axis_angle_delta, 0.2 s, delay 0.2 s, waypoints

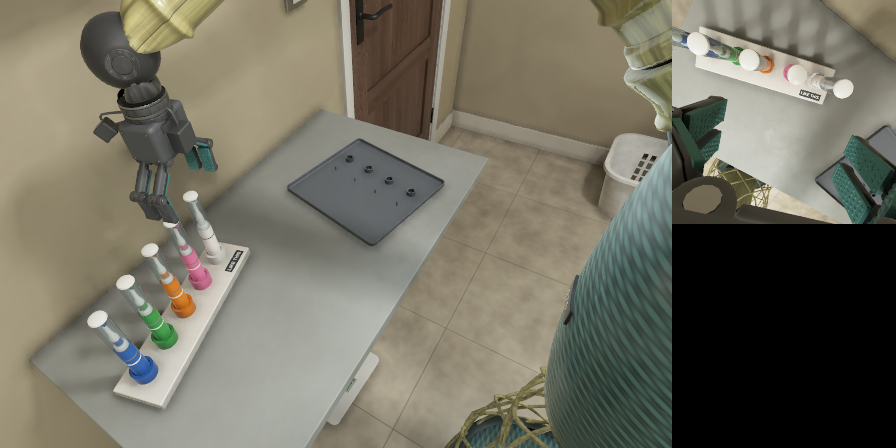R 768 48 287, 0 0 -100, 19 -98 0, 112. Base. Camera 290 367 724, 37 -59 -72, -88 -46 -7

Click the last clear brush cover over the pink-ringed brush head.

done
